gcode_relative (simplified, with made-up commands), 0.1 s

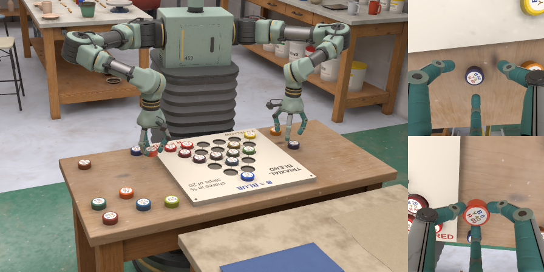R 465 -260 77, 0 0 -100, -24 -97 0, 40, tips 0 -27 146, 25 14 146, -24 14 146. L 404 275 65, 0 -1 -100, -85 -53 0, 78, tips 0 47 147, 41 -23 146, -41 -24 147. Base. Camera 2012 -537 853, -87 26 -42, 27 96 4

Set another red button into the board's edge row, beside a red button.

T1 G91 G1 X-12.6 Y23.9 Z-0.7 A0.3 B0.4 C5.2 S24.8
T2 G91 G1 X1.1 Y4.3 Z-5.8 A0.3 B0.3 C0.5 S78.4
